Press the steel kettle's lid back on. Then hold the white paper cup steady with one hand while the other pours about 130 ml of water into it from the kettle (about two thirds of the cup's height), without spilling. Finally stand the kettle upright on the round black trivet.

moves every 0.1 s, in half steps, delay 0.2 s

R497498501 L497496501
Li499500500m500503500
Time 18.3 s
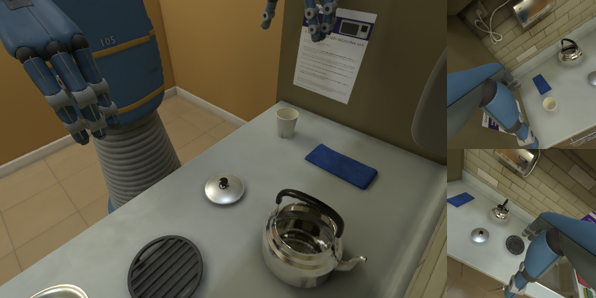C541 R432563359500600500570500429154t526483696i537667699m507668700r478668694e303460375 L550561452500600500430500571154t527517696i537333698m507332700r478331694e512466583

Li497500500m500531498r500517502
L496498502i493500499m501569477r500566490
Li492500499m503585440r502593454
R496496502 Li493500499m503561433r504578417
Lm503525453r504535427
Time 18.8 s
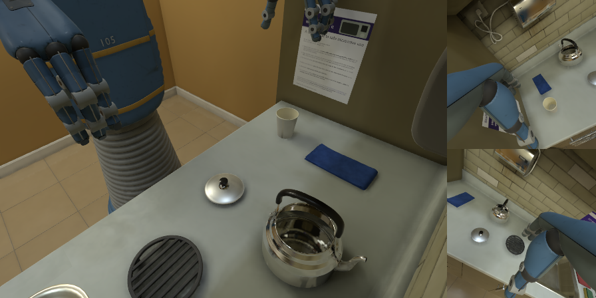C541 R432563359500600500570500429154t526483696i537667699m507668700r478668694e303460375 L550561452500600500430500571131t527517696i532334698m508388686r478380690e512466583

Lm501506482
Lm500502490
Lm500500493
R500498500t500504501i500496501m500496500r500496500 L496498499t500496501i500512502r500500499
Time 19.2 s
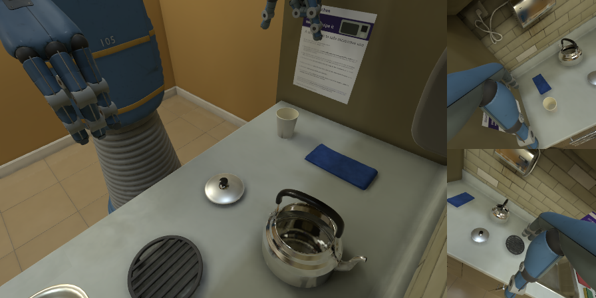C541 R432563359500600500570500429154t526483696i537667699m507668700r478668694e303460375 L550561452500600500430500571110t527518696i527334697m511430626r482435608e512466583

R506500499499504497500t500511502i500488501m500488500r500488500 L482506498499504504500t500488502i500520503
R515502496501508496500i500487501m500488500r500488500 L465516495498508511500i500517501
R526504491500514493500t500514500i500489500m500488500r500488500 L441532491496514517500t500486500i500513500
R538506487501518491500t500511500i500489500m500488500r500488500 L421544485494520523500t500489500i500511500
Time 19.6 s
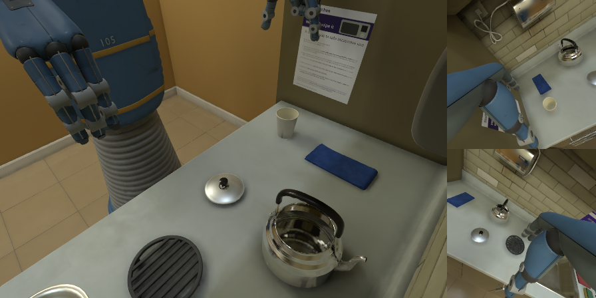C541 R433563359501600500569500428142t527490698i537657700m507660700r478660694e304460375 L549561451499600500431499572094t527509698i527349700m511430620r482435607e513467583

R547510484502522487500t500510500i500489500m500488500r500488500 L405552479492524529500t500490500i500513500e538556497
R555512484503526485500t500511500i500489500m500488500r500488500 L396556475489524534500t500488500i500512500
R558512482503528485500t500511500i500489500m500488500r500488500 L393556473487524537500t500489500i500512500
R560512480501530484500t500510500i500489500m500488500r500488500e582502493 L391554469483524539500t500490500i500512500
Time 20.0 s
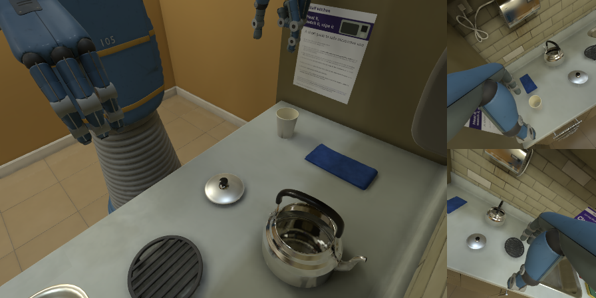C541 R440565356506600501561497421114t527504698i537643700m507644700r478645694e313459375 L535569448485599498440492580072t527496698i527365700m511430620r482435607e518474583

R560512480501530484500t500509500i500489500m500488500r500488500e583506492 L394548464478522539500t500490500i500512500
R560514480501530484500t500509500i500489500m500488500r500488500e583510492 L397544459476516539500t499490500i500512500
R561514481501530484500t500509500i500488500m500488500r500488500e587512494 L406540450474510538500t500490500i501511500
R561514481501530484500t500509500i500488500m500488500r500488500 L414538441471504538500t500490500i500505500
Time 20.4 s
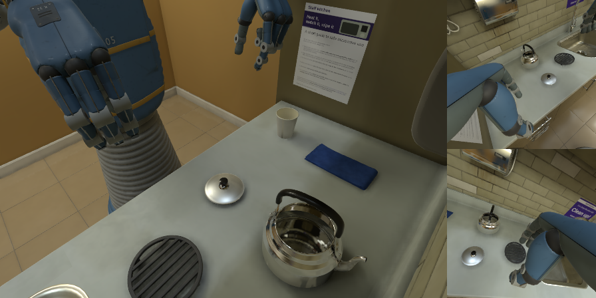C541 R452568353515599501545494411086t527517698i537629700m507629700r478629694e326458375 L515579442464593494455488588051t527482698i527380700m511430620r482435607e524486582

R561514481501530484500t500510500i500488500m500488500r500488500 L434536430468494536500t500489500i500504500
R560514480501530484500t500510500i500494500m500495500r500495500 L452532421466484532500t500488500
R562512480500530483500t500510500i500495500m500496500r500496500 L463526416465478530500t500498500i500504500
R560514480500530483500t500500499 L464518417466476528500t501494499i501507499m500500497r500500497
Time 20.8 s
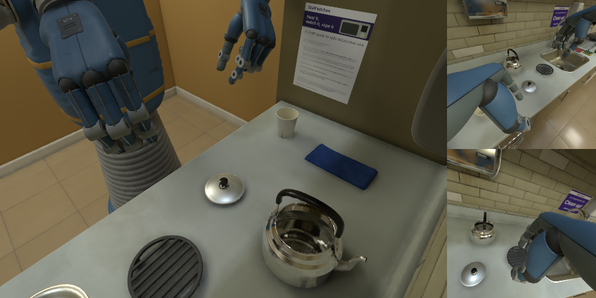C541 R463571349523597499527493404059t527529698i537614700m507614700r478614694e339460375 L501585431445581481459493591034t526469698i527388700m511430620r482435607e530497577

R560514480502530482500t500504499i500495499m500496499e585530500 L462510418468474529500t500496499i500502499m499500500r499500500
R560514480502528482500t500501500i500499500m500499500e583536499 L463504419468474529500t500491499i500505499m500500498r500500498
R560514480501528484500t500507499i500498499m500499499e584538502 L461496420470472530500t499500500i499497500m500500502r500500502e499486395
R561514481501528484500t500502500i500502500m500501500e588538507 L464492422472472530500t500498500i500502500m500500499r500500499e496490388
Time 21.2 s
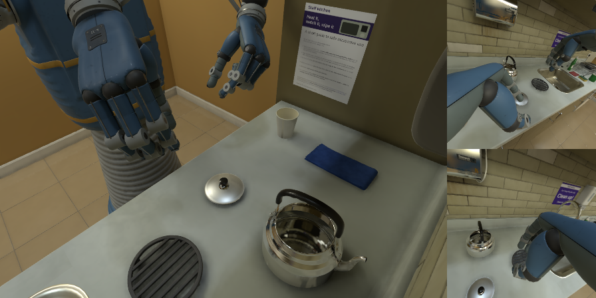C541 R475573345532595496508493401049t527534698i537609699m507610699r478611694e353463376 L495588415436565459448502585025t527462697i528393699m510430618r481436605e532499567

R563514483501530484500t500503500i500499500m500499500e590540511 L472492425475470526500t500502501i499496501m500500502r500500502
R562514484501530484500t500506499i500497499m500498500e589542512 L482496427480466522500r500500501
R560514483500530483500t500501500i501500500m500501500e587546514 L493508429485462519500
R561512481500530483500i500503501e585550514 L502514433490456515500
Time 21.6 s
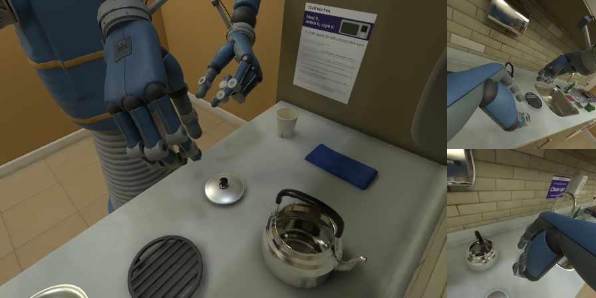C541 R487576342539592491490495401045t527539698i537609699m507610699r478611694e366468378 L489586400435546440434505575024t526461698i528391700m511430619r481436606e531497549

R561512481500530483500m500502501 L509526441495454511500
R563514483502530482500 L513534449500454507500
R563514483501530484500 L514544461507454505500
R563514483501530484500 L513550470512454501500
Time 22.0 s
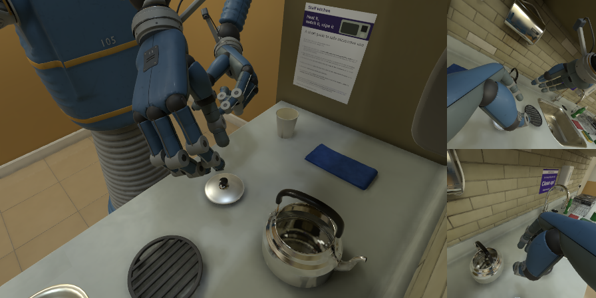C541 R499579338544588484471497404046t527540697i537611700m507611700r478611694e380475382 L491589388448536422417502556026t526461698i527389700m511430620r482436607e526495529

R562514484500528483500 L510556482516456499500
R562514484500528483500e581576524 L506560495519456496500
R560512483500528483500 L501562506523458494500
R557512484501528484500 L497560512526462494500
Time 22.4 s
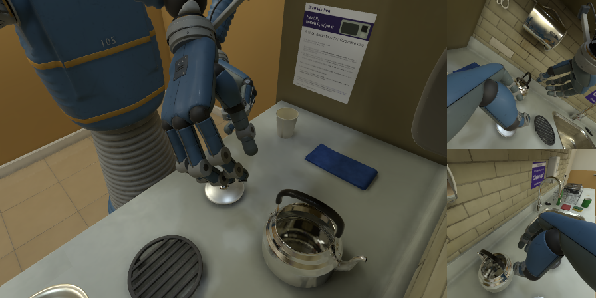C541 R510582334549584477454503411046t527539697i537611700m507611700r478611694e393484386 L495598383470541414405498532026t526461698i527389700m511430620r482435607e518494510

R551510486500524486500 L492558519527466492500
R541508489499518487500 L491550523526470494500
R529504493498514489500 L491538520522478493500
R521502495498510492500 L493526514518484495500
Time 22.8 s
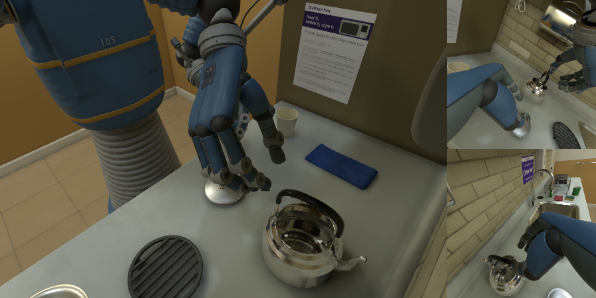C541 R521584331551581470440508420046t527539697i537611700m507611700r478611694e404494392 L497610385490554416401498510026t526461698i527389700m511430620r482436607e508493495

L494514508
R503498499
hold
hold
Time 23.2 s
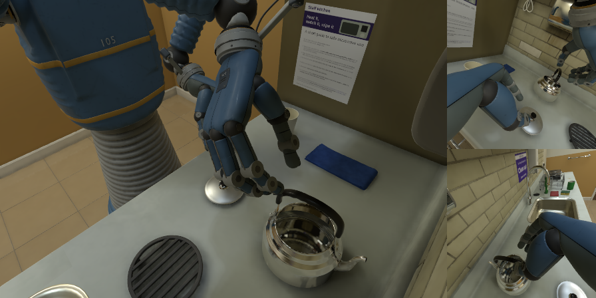C541 R525585330552579467436510424046t527539697i537611700m507611700r478611694e408498394 L496616388499561421400500501026t526461698i527389700m511430620r482436607e504493490

hold
hold
hold
L497494501
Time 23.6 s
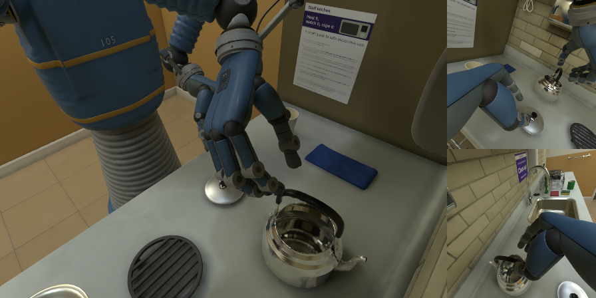C541 R525585330552579467436510424046t527539697i537611700m507611700r478611694e407498394 L496616388499562421400500501026t526461698i527389700m511430620r482436607e504493490

R494494501
L496494502
hold
hold
L497496501
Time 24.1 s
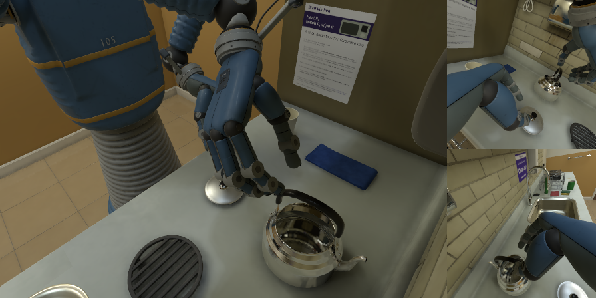C541 R525585330552579467436510424046t527539697i537611700m507611700r478611694e407497394 L496615388499562421400500501026t526461698i527389700m511430620r482436607e504492490

hold
R500500500 L498500496
R506510495 L496510485
R516524487 L498520472
R524536483 L498530457
R529542479 L498536450
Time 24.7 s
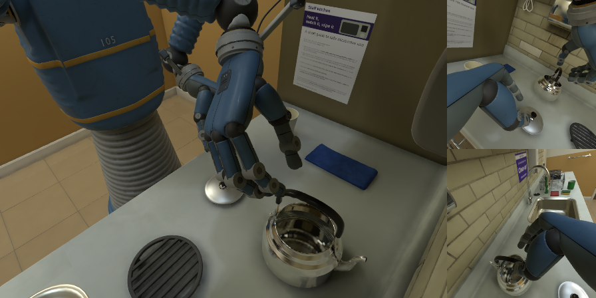C541 R526587329552579467436510424046t527539697i537611700m507611700r478611694e409500395 L496617386499562421400500501026t526461698i527389700m511430620r482436607e503494489

R529544479 L497538447
R526540479497498498500 L497538447
R521534483 L496538449
R515522489 L497536452
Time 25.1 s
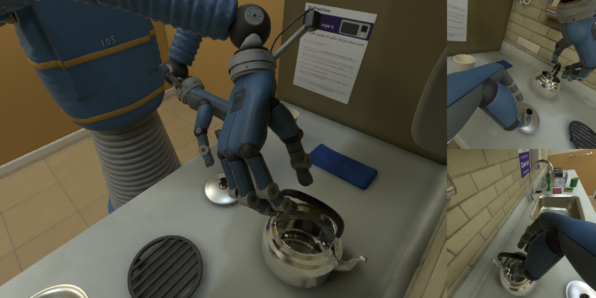C541 R532595324552579468436511424046t527539697i537611700m507611700r478611694e414512398 L496624377499562421400500501026t526461698i527389700m511430620r482436607e501501483

R506510495 L496528461
R498502499498500499500 L498520472
hold
Li501500500m499500500
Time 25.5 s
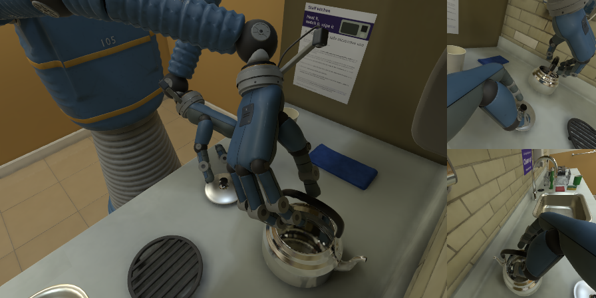C541 R535599322552579467437510423046t527539697i537611700m507611700r478611694e417517400 L496630369499562421400500501026t526461698i527389700m511430620r482436607e498508478

hold
R495496504
hold
Rt500503501i500493500m500494500r500495500
hold
Rt500504500i500493499m500494499r500495500
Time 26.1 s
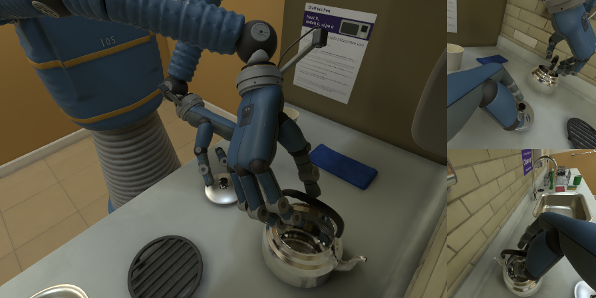C541 R535599322552579467437510423046t527539697i537611700m507611700r478611694e417517400 L496631368499562421400500501026t526461698i529390700m510430620r482436607e498508478

Rt500505500i500493500m500494500r500495500
Rt500505500i500494500m500495500r500495500
Ri500495500m500495500r500495500
Rt499505500i500493500m500494500r500495500
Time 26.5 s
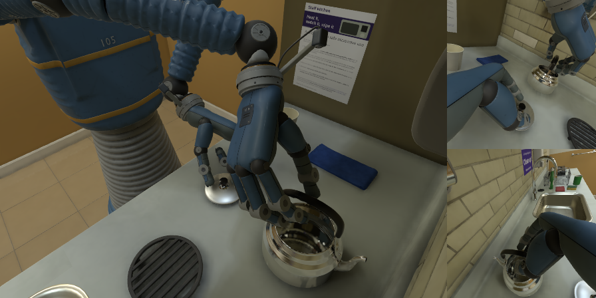C541 R535599323552579467437510423031t527545698i537601700m507603700r478604694e417517400 L496631368499562421400500501026t526461698i529390700m510430620r482436607e498508478

Rt499505500i500494500m500495500r500495500
Rt500505500i500494500m500495500r500495500
Rt500505500i500493500m500494500r500495500
Rt500505500i500494500m500495500r500495500
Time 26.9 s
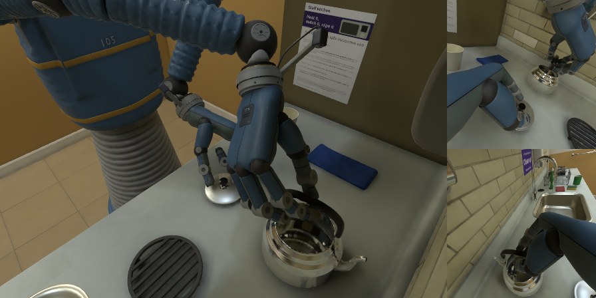C541 R535599322552579467437510423018t526551698i537593700m507596700r478598694e417517400 L496631368499562421400500501026t526461698i529390700m510430620r482436607e498508478

Rt500505500i500493500m500494500r500495500
Rt500505500m500494500r500495500
Rt500505500m500494500r500495500
Rt500506500i500499499r500495500
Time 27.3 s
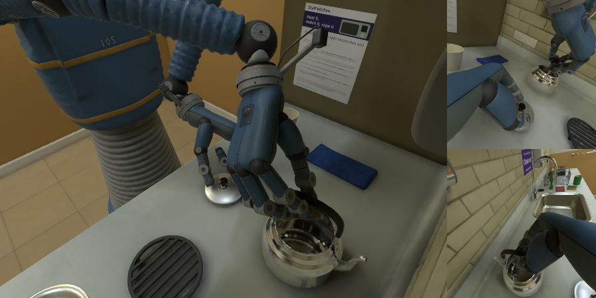C541 R535599322552579467437510423005t527556698i537586701m507589700r478591694e417517400 L496631368499562421400500501026t526461698i529390700m510430620r482436607e498508478

Rt500504499i500496499m500499499r500494500
Rt502517494i500488496m500496498r500497499
Rt503530488i499480492m500492496r501494497
R494494505t504536484i498477489m501491495r501493497
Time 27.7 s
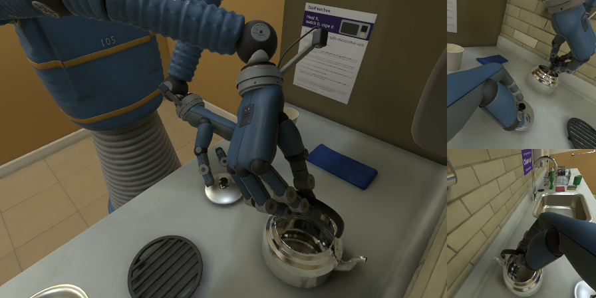C541 R535599322552579467437510423000t527560698i537584700m507584699r478587695e417517400 L496631368499562421400500501026t526461698i529390700m510430620r482436607e498508478

Rt504533486i498477490r501494497
Rt505532487i500475490m500496498
R494490505t506532486i503476490r500496498 Lt500495500i500504500
R495476504t505532486r500497499e507530507 L499498502t500494500i500505500
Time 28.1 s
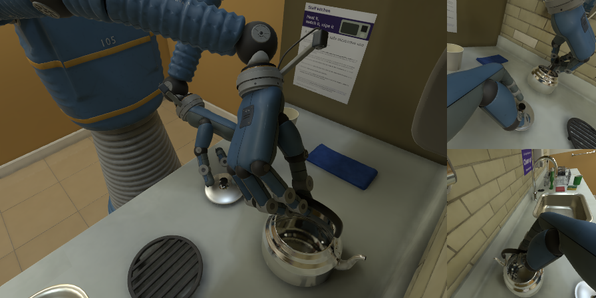C541 R535599322552578467437510423000t525566696i533584700m508579696r479584693e417517400 L496631368499562421400500501026t526461698i529390700m510430620r482436607e498508478

R495460504 L502500501t500494500i500505500
R493448507500492500500i495477490r500496498 Lt500495500i501506500
R488448511501482498500 Lt500495500i501506500
R484456516501470498500t505530487 Lt500495500i501506500
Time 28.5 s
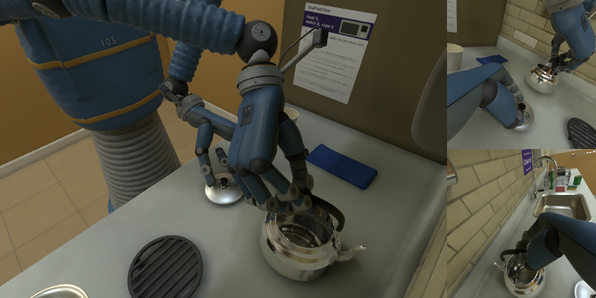C541 R535597323552579467437510423000t526567695i541581700m507578696r479584693e416515399 L497631368499562421400500501017t527455698i529394700m510430620r482436607e498509478

R482470519501462498500r500499500 Lt499495500i500506500
R484482523503458499500 Lt499495500i500505500
R487488525503458499500e448476445 Lt500495500i500506500
R488488528502458501500r500498499 Lt500498499i500503499
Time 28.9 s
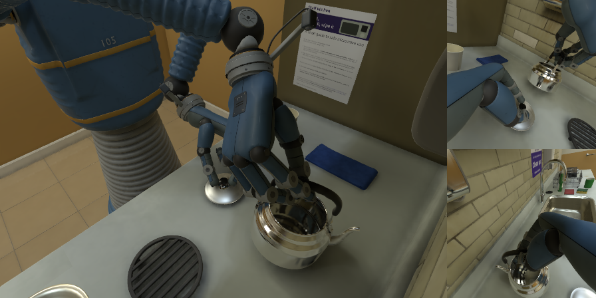C541 R534592326558578476451509413000t525568695i537582700m507578696r478583692e406502390 L496631368499562421400500501008t526449698i530402700m510430620r482436607e498509478

R486488527502460501500 Lt501493497i501508497m500500497r500500497
R487486525502460501500m501495498 Lt501487496i501513496m501501495r500500495
R487488523503460499500 Lt502484496i502514496m501501495r500500495
R490486522503458499500 Lm501500495r500500495
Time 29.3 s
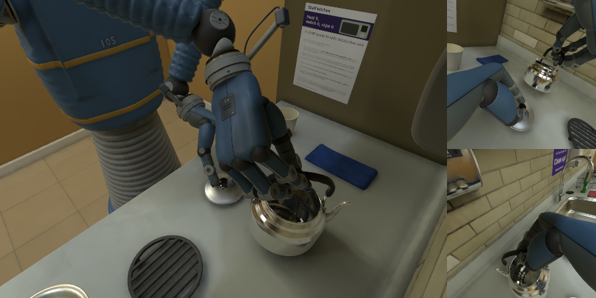C541 R533592331562578491474509404000t525568695i537582700m507579696r478582692e395496382 L497631368499562421400500501005t526448698i530404700m510430618r482435605e498509478

R491488523503458499500r500499500 Li502514495m500500495r500500495
R495490521502458501500 Lm500500495r500499495
R499492519502458501500 Lm500500495r500499496
R501492516502460501500r500498500e474540463 Lm500500495r500499496
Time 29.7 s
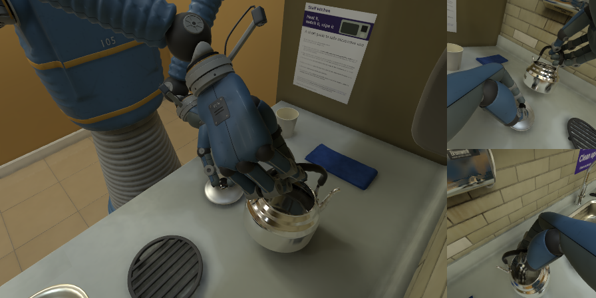C541 R531591335562578507499510401000t525568695i537582700m507579697r478582692e386494375 L496631368499562421400500501004t526447698i530404700m511430611r482435598e498509478

R503492517503460499500 Lm500500495r500499496
R503492517501460498500 Lm500500495r500499496
R504490515501460498500r501496499
R505490518501460498500 Lm500498497r500498498
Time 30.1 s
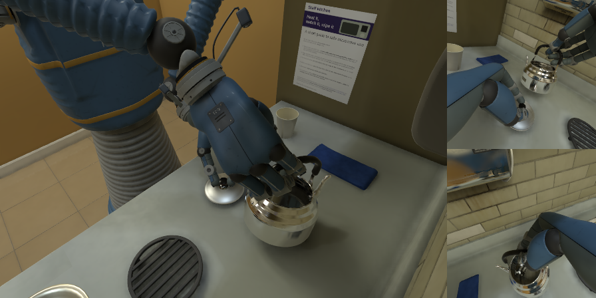C541 R532592338557579522523511403000t525568695i537582700m507579697r478582693e381497369 L496631368499562421400500501004t526447698i529404700m511430605r481434593e498509478

R508492517501460498500t505530487
R506490516499462497500r500498499
R505492513499464497500
R502502511501472496500
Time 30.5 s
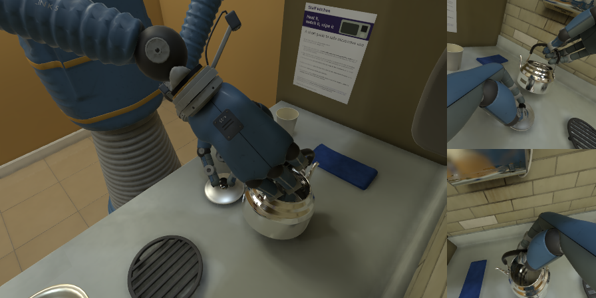C541 R533592342550579536546511412000t525568695i537582700m507579697r479581693e377507364 L496631368499562421400500501005t526447698i529404700m511428601r481432590e498509478

R502516511502482497500
R499526509501492498500t506530487
R500524507e518552502
R499512504e517540504
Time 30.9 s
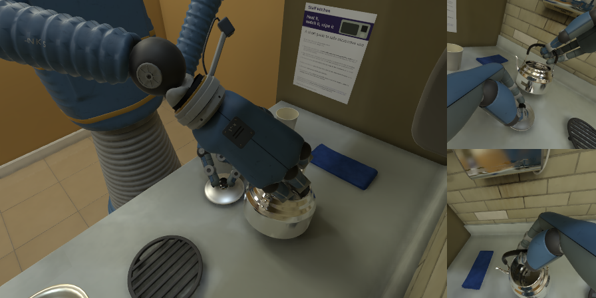C541 R533595343544579544560511421000t525569695i537582700m507579697r478581693e376516362 L496631368499562421400500501005t526447698i529404700m511428601r481432590e498509478

Re517534504
R497500505500500500500i499476490
hold
hold
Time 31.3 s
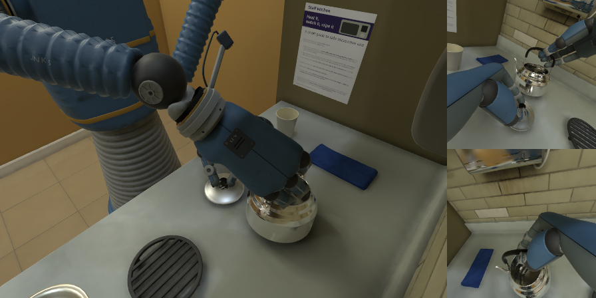C541 R533597343544578544560510421000t525569695i537583700m507579697r478580693e376519361 L496631368499562421400500501005t526447698i529404700m511428601r481432590e498509478

Ri493479490
Ri492480491
R497492508 L499496504
Ri496477490 L501496506
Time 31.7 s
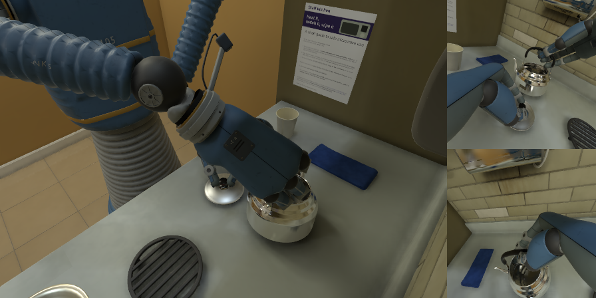C541 R534598343544578544561510421000t525569695i540581700m507579697r478581693e376519361 L496631368499562421400500501005t526447698i529404700m511428601r481432590e498509478

R498494506r500499500
Ri501475489
Ri505473489m501493497
hold
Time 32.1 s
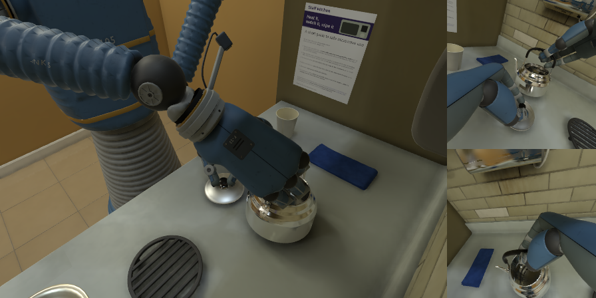C541 R533598343544578544561510421000t521569695i531583700m507580697r478580693e376519361 L496631369499562421400500501005t526447698i529404700m511428601r481432590e498509478

hold
R500502507t505517494i503483494m501496498
R500504507t500502500i500499500m500499500
R500506507t500499500i499501500m500501500r500502500
